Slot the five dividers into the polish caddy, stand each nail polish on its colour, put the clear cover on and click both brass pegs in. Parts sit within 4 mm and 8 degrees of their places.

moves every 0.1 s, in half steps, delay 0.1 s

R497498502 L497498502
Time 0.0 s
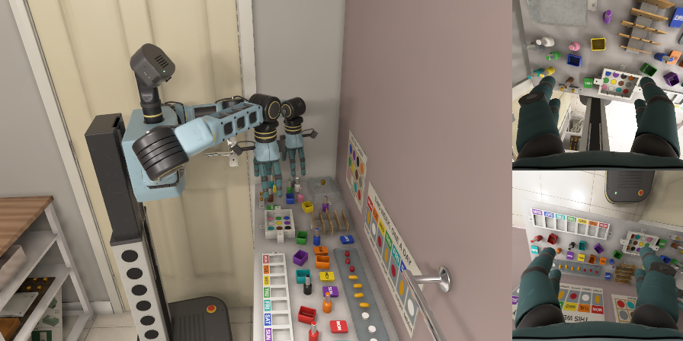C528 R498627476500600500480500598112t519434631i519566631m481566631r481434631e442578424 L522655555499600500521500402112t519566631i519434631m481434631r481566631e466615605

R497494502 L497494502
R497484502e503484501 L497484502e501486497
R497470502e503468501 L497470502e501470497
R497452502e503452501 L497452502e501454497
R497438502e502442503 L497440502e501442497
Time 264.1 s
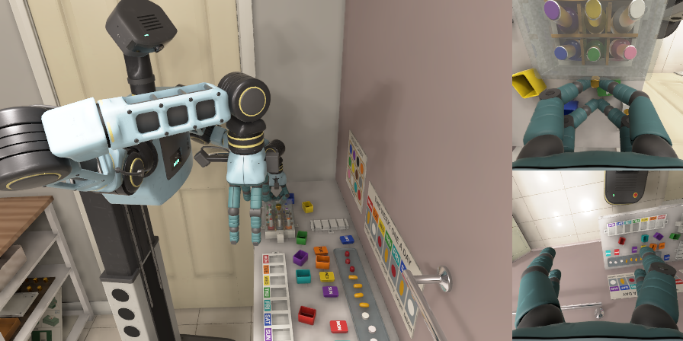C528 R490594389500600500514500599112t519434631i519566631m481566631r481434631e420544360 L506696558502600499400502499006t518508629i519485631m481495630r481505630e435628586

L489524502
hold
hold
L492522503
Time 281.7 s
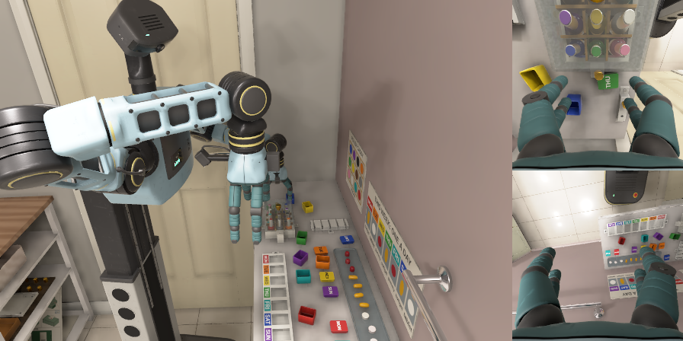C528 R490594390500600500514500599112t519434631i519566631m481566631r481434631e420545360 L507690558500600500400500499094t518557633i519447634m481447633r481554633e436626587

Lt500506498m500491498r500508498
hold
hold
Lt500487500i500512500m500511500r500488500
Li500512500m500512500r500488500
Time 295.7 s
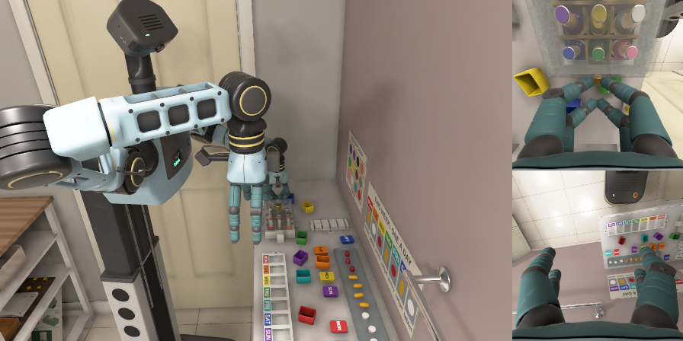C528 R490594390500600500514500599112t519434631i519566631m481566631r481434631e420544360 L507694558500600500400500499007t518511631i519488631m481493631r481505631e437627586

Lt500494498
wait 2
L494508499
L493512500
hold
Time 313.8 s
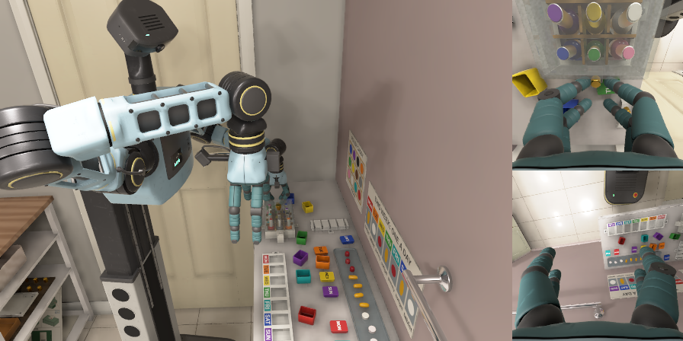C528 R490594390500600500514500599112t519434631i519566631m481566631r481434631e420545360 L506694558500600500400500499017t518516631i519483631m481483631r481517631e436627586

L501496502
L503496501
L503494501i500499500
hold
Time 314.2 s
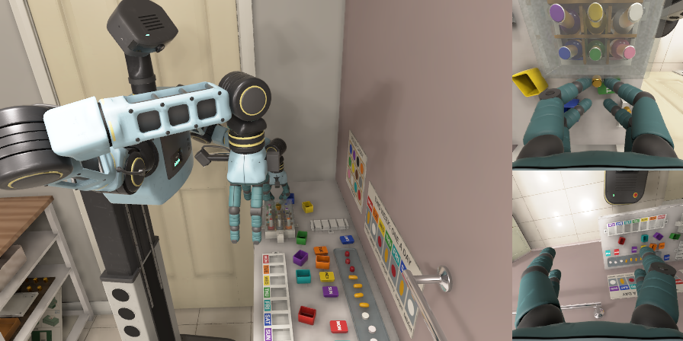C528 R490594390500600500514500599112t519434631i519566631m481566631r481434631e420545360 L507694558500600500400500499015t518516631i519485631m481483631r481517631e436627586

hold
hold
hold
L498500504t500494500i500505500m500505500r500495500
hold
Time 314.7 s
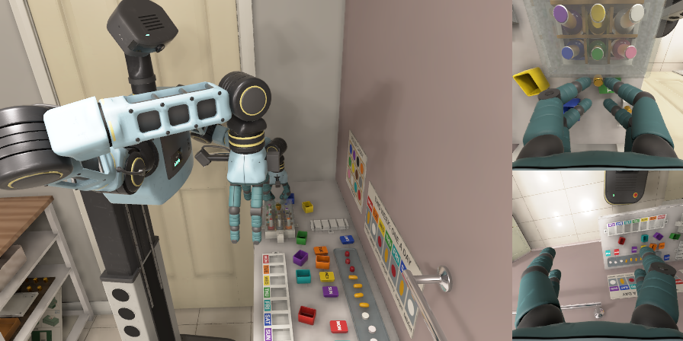C528 R490594390500600500514500599112t519434631i519566631m481566631r481434631e420545360 L507694558500600500400500499016t518516631i519484631m481484631r481517631e436627586

L498500504t500494500i500505500m500505500r500495500
Lt500500499i500501500m500505500r500495500
Lm500505500r500495500
L498500501m500505500r500495500
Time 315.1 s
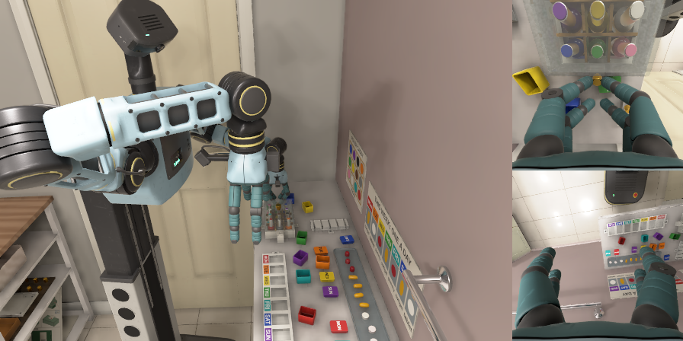C528 R490594390500600500514500599112t519434631i519566631m481566631r481434631e420545360 L507694559500600500400500499011t518513631i519486632m481490631r481510631e436627586

Lm500505500r500495500
Lt500498500i500505499m500502499r500498499
Lt500495498i500510496m500506496r500494496
Lt500494498m500507496r500493496
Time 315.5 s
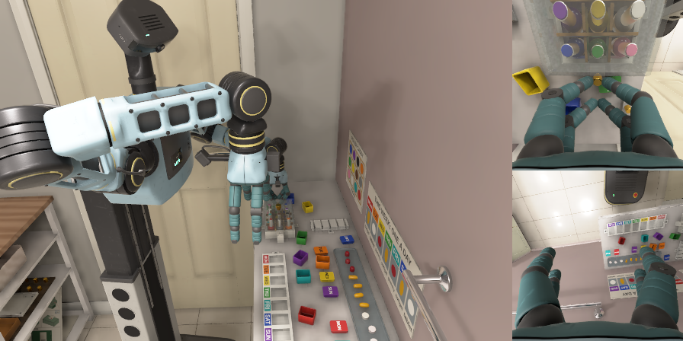C528 R490594390500600500514500599112t519434631i519566631m481566631r481434631e420545360 L507694559500600500400500499010t518513631i519487632m481493631r481507631e436627586

Lm500507497r500493497
hold
Li500509497
L499500498
L500500496t500494498
hold
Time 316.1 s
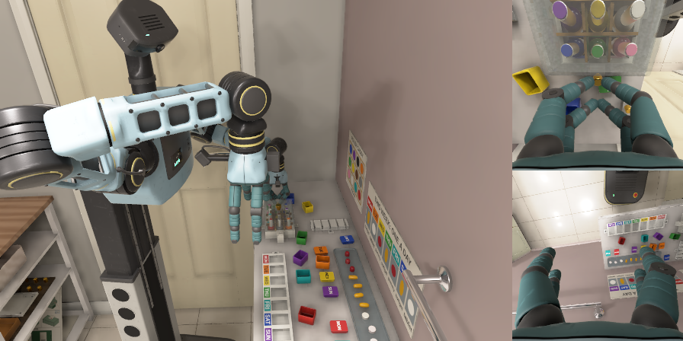C528 R490594390500600500514500599112t519434631i519566631m481566631r481434631e420545360 L507694559500600500400500499008t518512631i519488631m481494630r481506630e436627586

hold
hold
hold
hold
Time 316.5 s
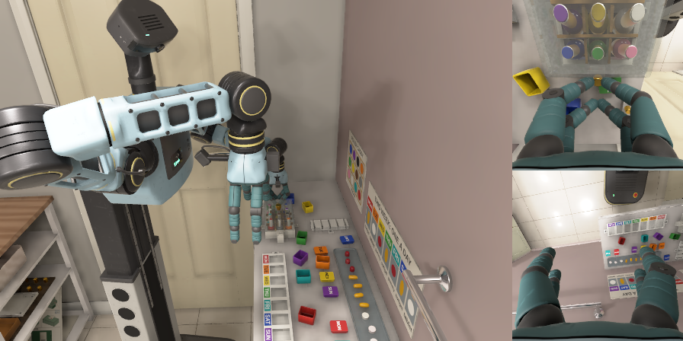C528 R490594390500600500514500599112t519434631i519566631m481566631r481434631e420545360 L507694558500600500400500499008t518512631i519488631m481494630r481506630e437627586

hold
hold
L498500497
L498500494
L498500494
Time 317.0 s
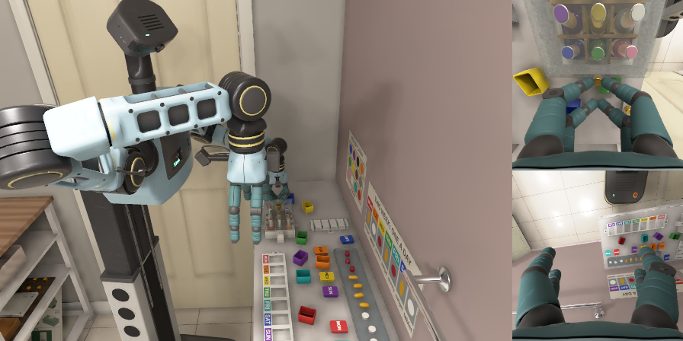C528 R490594390500600500514500599112t519434631i519566631m481566631r481434631e420545360 L507694558500600500400500499008t518512631i519488631m481494630r481506630e437627586

hold
hold
hold
Lt500497499i500504498m500503498r500497498
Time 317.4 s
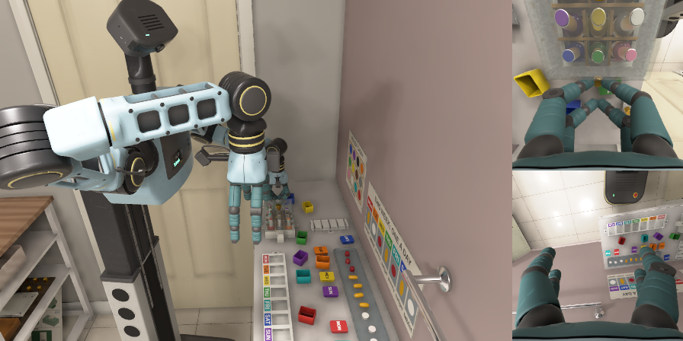C528 R490594390500600500514500599112t519434631i519566631m481566631r481434631e420545360 L507694558500600500400500499008t518512631i519488631m481494630r481506630e437628586

Lt500501500i500501500m500499500r500499500
Lt500502500i500498500m500498500r500502500
Lt500504500i500496500m500496500r500504500
Lt500504500i500496500r500504500
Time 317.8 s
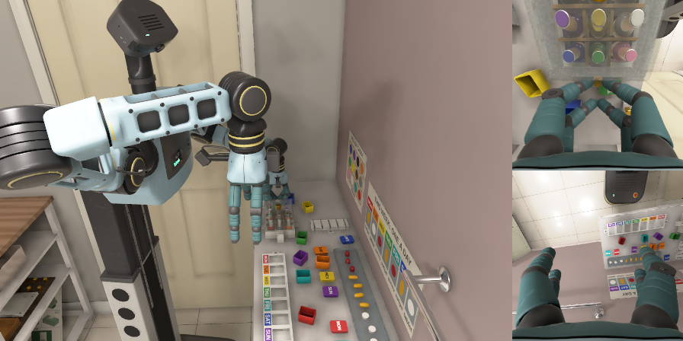C528 R490594390500600500514500599112t519434631i519566631m481566631r481434631e420545360 L507694557500600500400500499011t518514631i519486631m481492631r481508631e437628586

Lm500496500r500505500
Lt501500500i500499500m500494500r500506500
Lt500499500
hold
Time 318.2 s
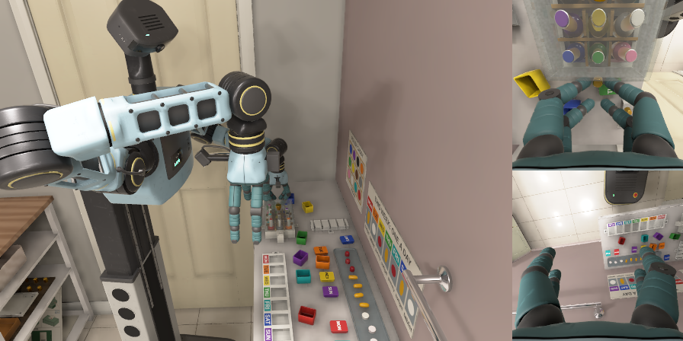C528 R490594390500600500514500599112t519434631i519566631m481566631r481434631e420545360 L507694557500600500400500499017t519517631i519483631m481487631r481513630e437628586

L497498502m500498501r500502501
hold
hold
L498500501
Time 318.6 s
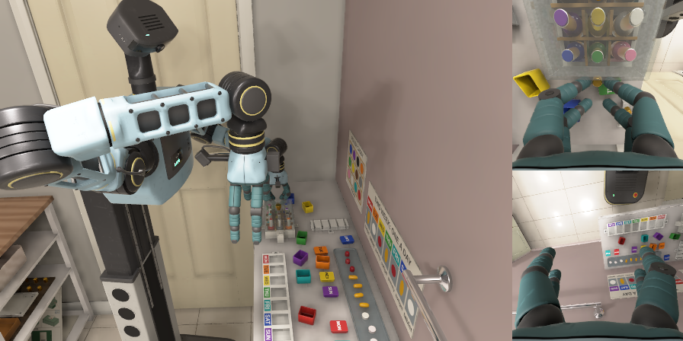C528 R490594390500600500514500599112t519434631i519566631m481566631r481434631e420545360 L507694558500600500400500499016t518516631i519483631m481484631r481516631e437628586

hold
hold
L499498503
L499498506
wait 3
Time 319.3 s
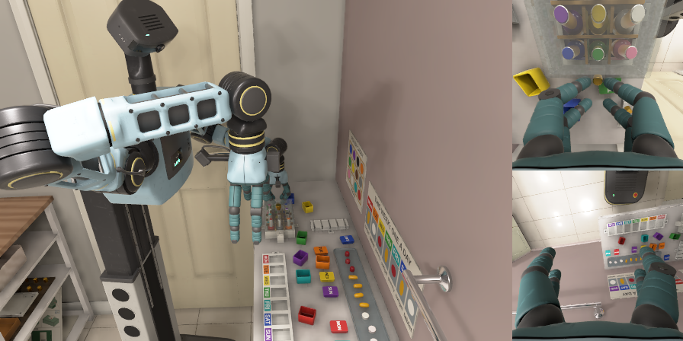C528 R490594390500600500514500599112t519434631i519566631m481566631r481434631e420545360 L507694558500600500400500499016t518516631i519483631m481484631r481516631e437627586

hold
Lt500496501i500506500m500506500r500494500
hold
Lt500495500i500506500m500506500r500494500
Lt500499500i500501500m500506500r500494500
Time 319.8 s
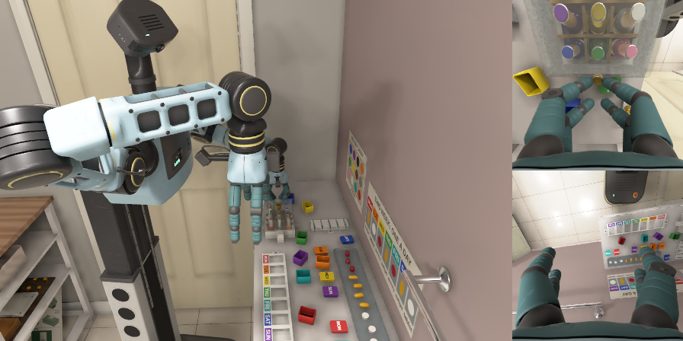C528 R490594390500600500514500599112t519434631i519566631m481566631r481434631e420545360 L507694558500600500400500499010t518513632i519487632m481488632r481512631e437627586

Lm500506499r500494499
Lt500497499i500504498m500502499r500498499
Lt500494497i500509496m500505497r500495497
Lt500492497i500512495m500507496r500493496
Li500511496
hold
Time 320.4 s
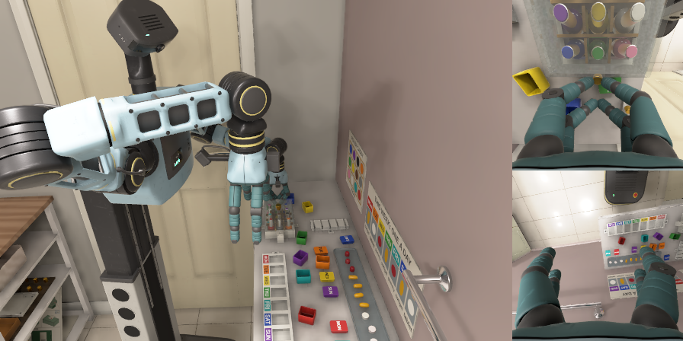C528 R490594390500600500514500599112t519434631i519566631m481566631r481434631e420545360 L507694558500600500400500499008t518512631i519487631m481494630r481506630e437627586

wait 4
Lt500497499i500505498m500503499r500497499
Lt500499500i500499500m500500501r500500501
L499498498t500502500i500498500m500498500r500502500
Lt500504500i500496500m500496500r500504500
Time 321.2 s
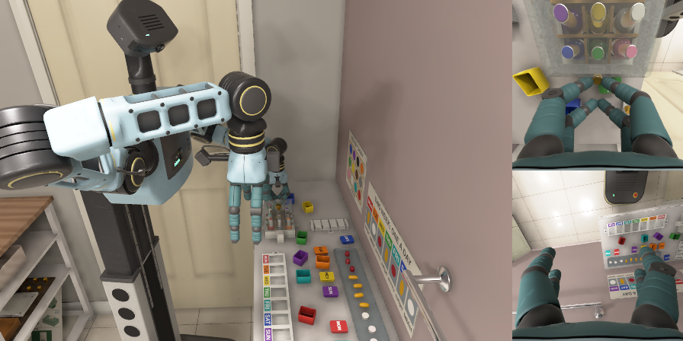C528 R490594390500600500514500599112t519434631i519566631m481566631r481434631e420545360 L507694558500600500400500499010t518512631i519486632m481493631r481507631e437627586

Lt500505499i500496499m500496499r500504499
Lt500503500i500497500m500494500r500506500
Lt500501500i500499500m500494500r500505500
Li500501500r500505501
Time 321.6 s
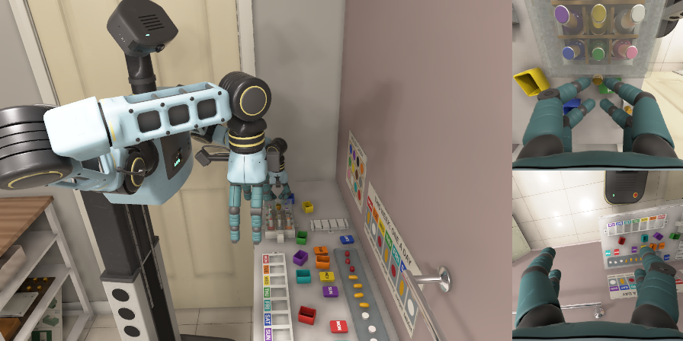C528 R490594390500600500514500599112t519434631i519566631m481566631r481434631e420545360 L507694558500600500400500499018t518517631i519482631m481487630r481513630e437627586

Lm500497501
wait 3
Lt500495500i500506500m500505500r500495500
L499500498
Lt500495500i500506500m500506500r500495500
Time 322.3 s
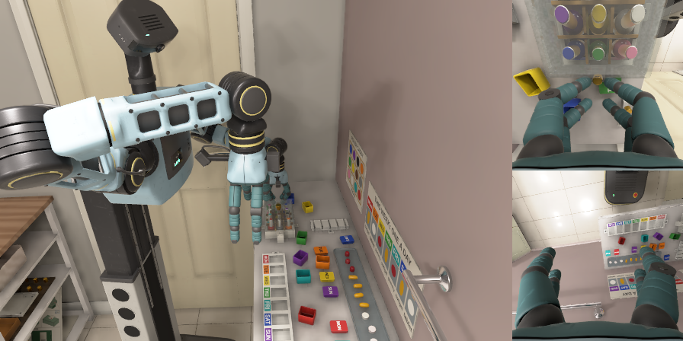C528 R490594390500600500514500599112t519434631i519566631m481566631r481434631e420545360 L507694558500600500400500499012t518514631i519486631m481486631r481514631e437627586

Lt501500500i500501500m500506500r500495500
L497500499i500500499m500505500r500495500
Lm500506500r500495500
Lt500498500i500503499m500501500r500499500
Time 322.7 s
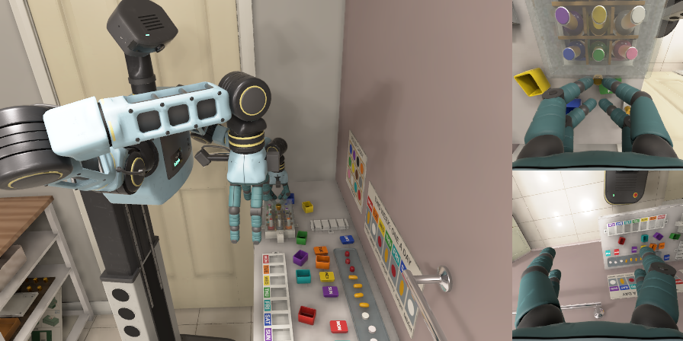C528 R490594390500600500514500599112t519434631i519566631m481566631r481434631e420545360 L507694558500600500400500499011t519514631i519486632m481492631r481508631e437627586

Lt500495498i500509497m500505497r500495497
L497498499t500494498i500510497m500506496r500494497
Lt500495498i500508497m500505497r500496497
Lr500496498
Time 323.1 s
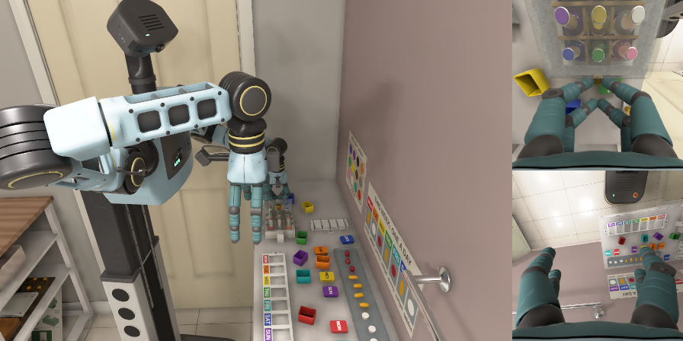C528 R490594390500600500514500599112t519434631i519566631m481566631r481434631e420545360 L507694558500600500400500499009t519512631i519487631m481494630r481507630e437627586

hold
hold
Lm500505498
Lr500495498
Li500508497
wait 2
L498498504t500495498i500509497m500506498
Lr500494498
L498500504
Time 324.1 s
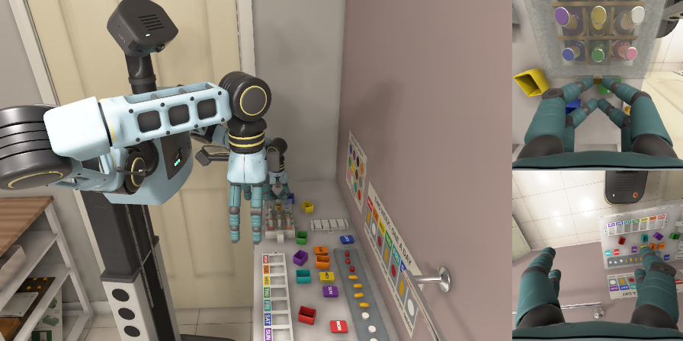C528 R490594390500600500514500599112t519434631i519566631m481566631r481434631e420545360 L507694558500600500400500499009t519512631i519487631m481494630r481507630e437627586

L498500504m500506497
Lt500494498r500494497
hold
hold
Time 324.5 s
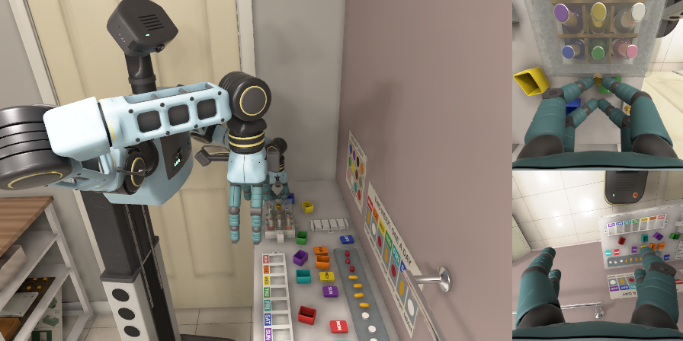C528 R490594390500600500514500599112t519434631i519566631m481566631r481434631e420545360 L507694559500600500400500499008t519512631i519488631m481494630r481507630e437627586

Lt500496498i500507497m500505498r500495498
Lt500499499i500502499m500502499r500498499
L497498499t500501500i500499500m500499500r500501500
Lt500503500i500497500m500497500r500503500
Lt500504500i500496500m500496500r500504500
hold
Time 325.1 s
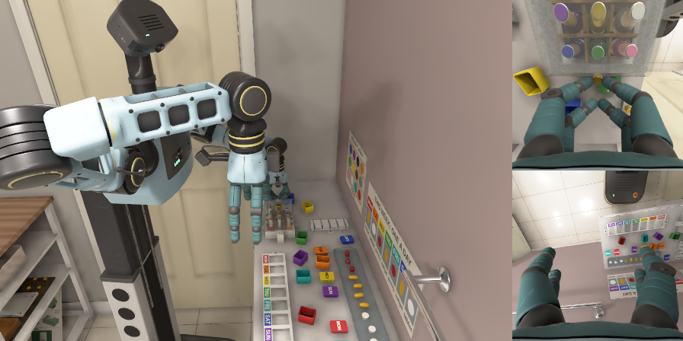C528 R490594390500600500514500599112t519434631i519566631m481566631r481434631e420545360 L507694559500600500400500499013t519514631i519485631m481492631r481509630e436627586

Lt500501500i500499500m500494500r500505500
Lm500494500r500505500
hold
hold
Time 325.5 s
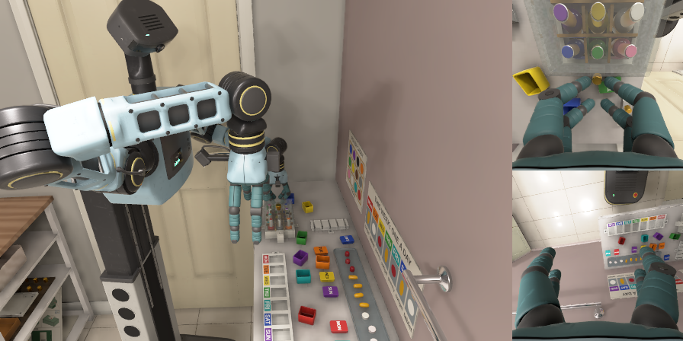C528 R490594390500600500514500599112t519434631i519566631m481566631r481434631e420545360 L507694559500600500400500499016t519516631i519483631m481486631r481514630e436627586

L498500497
Li500501500r500501501
hold
hold
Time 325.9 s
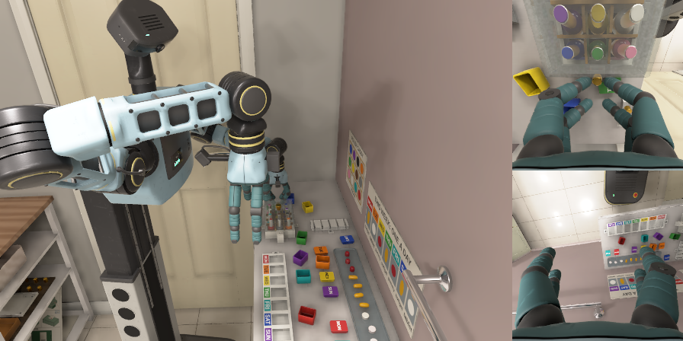C528 R490594390500600500514500599112t519434631i519566631m481566631r481434631e420545360 L507694558500600500400500499016t519516631i519484631m481485631r481516631e437627586

hold
L498498501t500496501i500506500m500504501r500495500
L499498503t500496501
Lt500495500i500506500m500504500r500494500
Lt500499499i500501499m500506500r500494500
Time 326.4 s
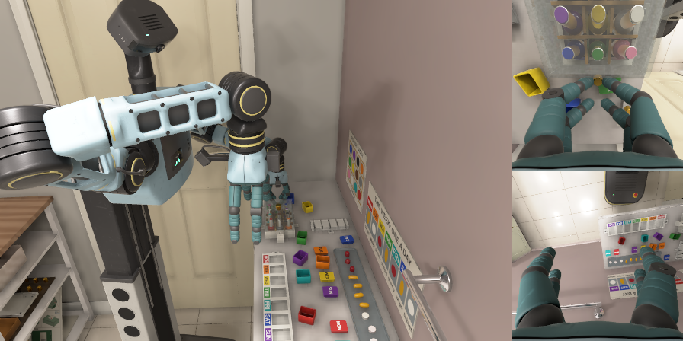C528 R490594390500600500514500599112t519434631i519566631m481566631r481434631e420545360 L507694558500600500400500499010t519514632i519487632m481488631r481512631e437627586

Lm500506500r500494500
Lr500494500
Lt500498499i500504499m500501499r500498499
Lt500495498i500509497m500505497r500495497
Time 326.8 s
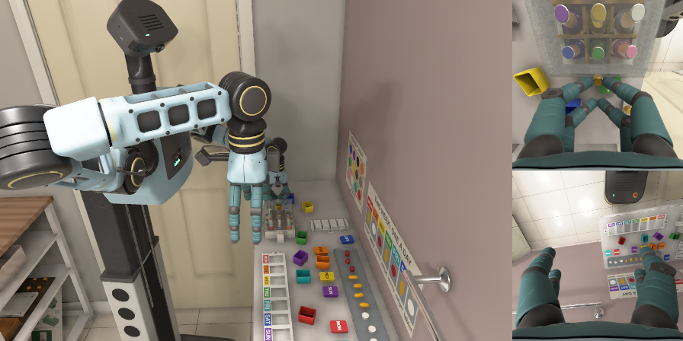C528 R490594390500600500514500599112t519434631i519566631m481566631r481434631e420545360 L507694558500600500400500499010t519514631i519487631m481492632r481507632e437627586

Li500508497
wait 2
L497504502t500491497i500513495m500510495r500490495
L497506502t500486494i500521490m500519490r500482490
L497506502t500482491i500527485m500524485r500476485
L497506499t500481490i500530482m500526483r500474483
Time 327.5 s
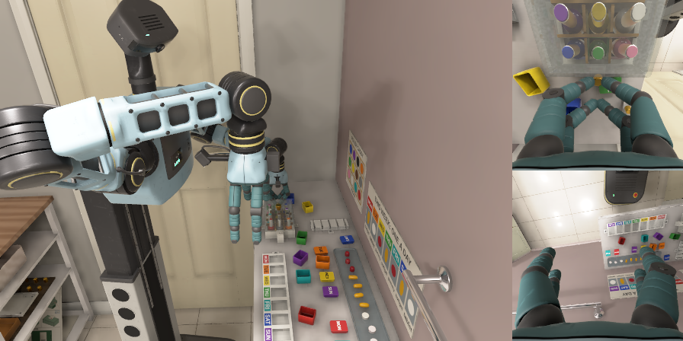C528 R490594390500600500514500599112t519434631i519566631m481566631r481434631e420545360 L507694559500600500400500499007t519512631i519489631m481494630r481505630e437627586

Lt500480490i500532480m500528481r500472481
hold
hold
hold
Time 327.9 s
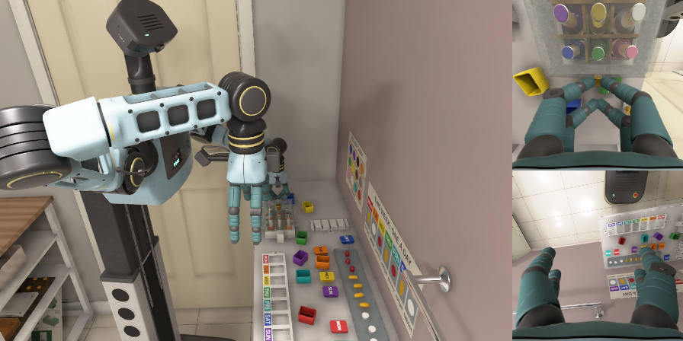C528 R490594390500600500514500599112t519434631i519566631m481566631r481434631e420544360 L507694558501600500400501499005t519511630i519489631m481495630r481505630e437627586

L497512502
L495520503
L495526503
L495530503
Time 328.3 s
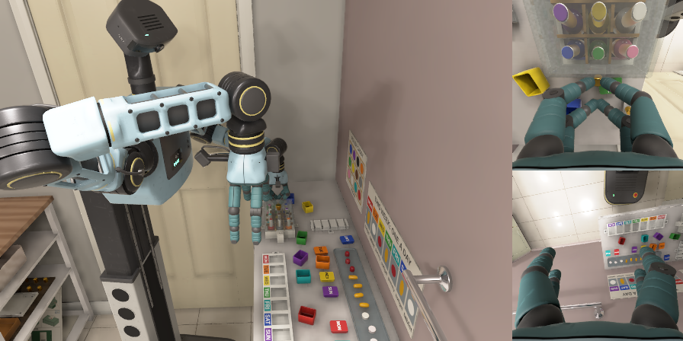C528 R490594390500600500514500599112t519434631i519566631m481566631r481434631e420544360 L507694559501600500400501499006t519511630i519489631m481495630r481505630e437627586

L495528503
hold
hold
L497522502
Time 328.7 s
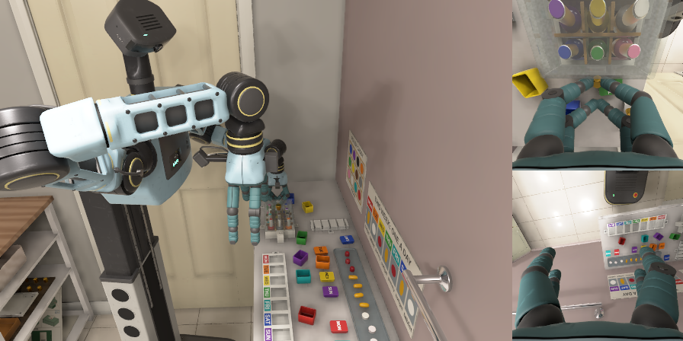C528 R489594389500600500514500599112t519434631i519566631m481566631r481434631e420544360 L507696559501600499400501499006t519510629i519488631m481495630r481505630e436628586

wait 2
L497514502t500484493i500528485m500523486r500477485
L498508501t500487495i500525488m500519489r500480489
L499504498t500489496i500522490m500517491r500483491
L498500497t500490497i500520491m500515492r500485492
L498498494t500490497i500518492m500514493r500486493
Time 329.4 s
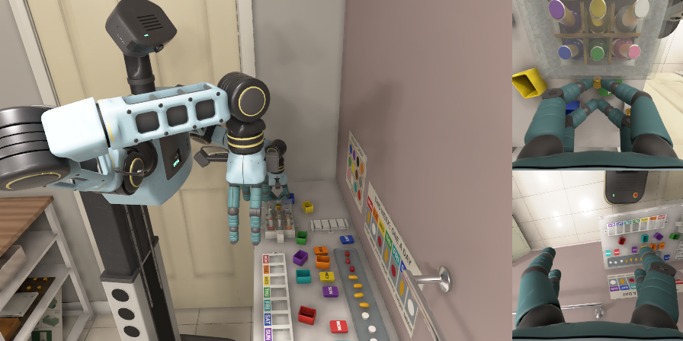C528 R490594390500600500514500599112t519434631i519566631m481566631r481434631e420545360 L507696559501600499400501499006t519511630i519488631m481495630r481505630e436628586

L497498492t500491496m500513493r500487493
Lt500491497i500516493m500512494
Lr500488494
Lt500492497i500515494m500511494
